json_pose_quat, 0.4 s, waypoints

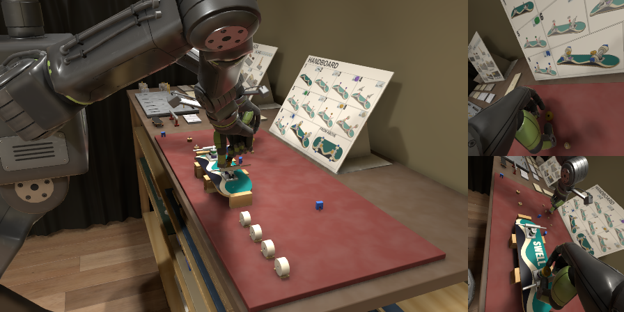R 403 -55 77, -1 -1 -100, 64 77 -1, 11, tips 17 28 106, 18 66 108, 7 43 74, -10 41 65, -22 40 59. L 584 250 33, 0 -1 -100, -76 -65 0, 16, tips 17 -25 106, 17 -69 108, 6 -43 74, -10 -40 66, -21 -39 60. Base. Camera 136 -851 425, 31 88 -36, 94 -34 -1
{"right": {"position": [0.403, -0.055, 0.077], "rotation": [0.004, -0.341, -0.940, 0.005], "gripper": 0.011, "thumb": [0.017, 0.028, 0.106], "index": [0.018, 0.066, 0.108], "middle": [0.007, 0.043, 0.074], "ring": [-0.010, 0.041, 0.065], "little": [-0.022, 0.040, 0.059]}, "left": {"position": [0.584, 0.250, 0.033], "rotation": [0.003, 0.909, -0.417, 0.002], "gripper": 0.016, "thumb": [0.017, -0.025, 0.106], "index": [0.017, -0.069, 0.108], "middle": [0.006, -0.043, 0.074], "ring": [-0.010, -0.040, 0.066], "little": [-0.021, -0.039, 0.060]}, "base": [0.000, 0.000, 0.000]}

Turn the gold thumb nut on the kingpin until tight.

{"right": {"position": [0.406, -0.053, 0.079], "rotation": [0.003, -0.195, -0.981, 0.000], "thumb": [0.017, 0.028, 0.107], "ring": [-0.010, 0.040, 0.066], "little": [-0.022, 0.039, 0.060]}, "left": {"position": [0.584, 0.251, 0.033], "index": [0.016, -0.069, 0.108]}}
